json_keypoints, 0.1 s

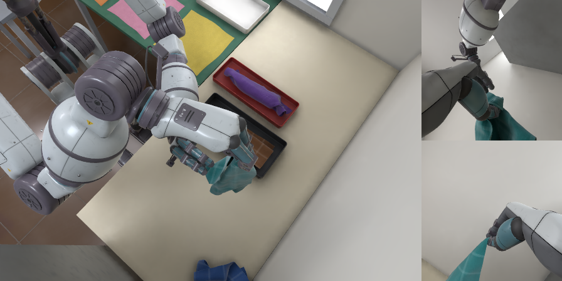R 730 -4 539, 53 18 -83, 82 14 55, 0, tips 19 48 154, 29 62 155, 6 61 155. L 672 -30 358, 95 -9 31, 32 27 -91, 49, tips 21 -24 153, 30 -93 154, 6 -93 154. Base. Camera 784 -165 1047, -21 27 -94, 78 63 0
{"right": {"points": [666.8, -26.1, 638.9, 722.0, -5.8, 533.8, 738.5, -3.0, 544.9], "thumb": [18.7, 48.5, 153.5], "index": [29.3, 62.2, 154.7], "middle": [5.6, 61.3, 154.7]}, "left": {"points": [558.0, -19.2, 320.7, 682.6, -20.3, 326.9, 660.4, -39.1, 389.2], "thumb": [21.1, -23.5, 153.0], "index": [30.0, -92.7, 154.3], "middle": [5.8, -92.7, 154.4]}, "base": [0.0, 0.0, 0.000]}

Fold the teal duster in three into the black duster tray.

{"right": {"points": [666.8, -26.0, 639.0, 721.9, -5.8, 533.8, 738.5, -3.0, 545.0], "thumb": [23.3, 69.5, 145.8], "index": [29.0, 48.0, 149.0], "middle": [6.5, 54.5, 151.1]}, "left": {"points": [559.0, -18.8, 318.5, 683.1, -20.4, 326.3, 662.0, -38.2, 385.4], "thumb": [21.5, -25.6, 153.0], "index": [30.0, -90.6, 154.3], "middle": [5.8, -90.3, 154.3]}, "base": [0.0, 0.1, 0.000]}
